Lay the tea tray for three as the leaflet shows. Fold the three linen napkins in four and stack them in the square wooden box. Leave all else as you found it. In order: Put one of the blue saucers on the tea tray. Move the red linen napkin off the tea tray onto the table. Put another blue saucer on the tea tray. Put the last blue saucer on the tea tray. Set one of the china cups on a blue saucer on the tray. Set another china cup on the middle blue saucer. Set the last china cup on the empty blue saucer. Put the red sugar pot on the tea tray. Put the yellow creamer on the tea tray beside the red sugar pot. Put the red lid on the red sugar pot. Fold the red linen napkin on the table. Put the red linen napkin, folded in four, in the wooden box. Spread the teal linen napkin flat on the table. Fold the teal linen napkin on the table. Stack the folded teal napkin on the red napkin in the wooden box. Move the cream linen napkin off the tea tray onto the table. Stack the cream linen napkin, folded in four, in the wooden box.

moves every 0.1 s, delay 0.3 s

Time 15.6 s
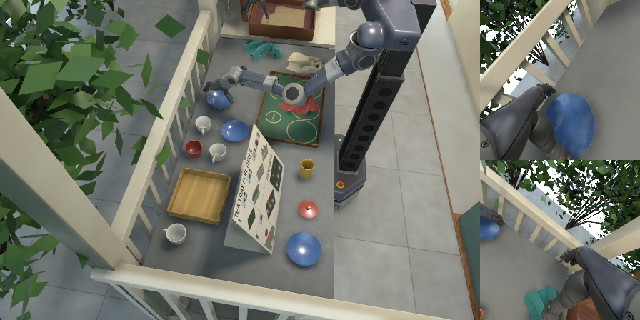C555 R515740646500600500402500517096t515488623i521606624m504606625r487607622l472604602e591738677 L468805570500600500577500436096t515530613i521377613m504376614r488376611l471380589e552746509

L501503501499500499500r500497498
L501504502t500503497i500497498m500497498r500497498l499498497
L501505502
L501508501i500499499m500499499r500499499
L501509500
L501509500
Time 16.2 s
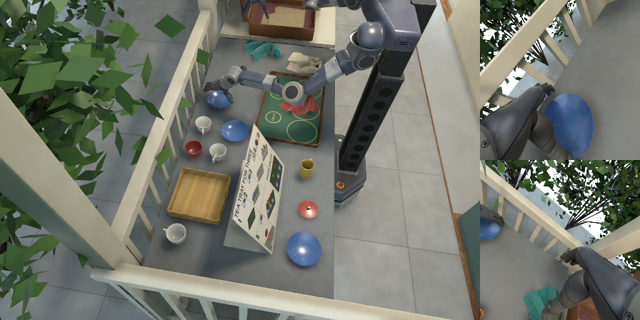C555 R515740646500600500402500517096t515488623i521606624m504606625r487607622l472604602e591738677 L468807571501600499577499436096t515533610i521374611m504373612r488373608l471379588e552746511

L502507499500500500500
L502505499
hold
hold
hold
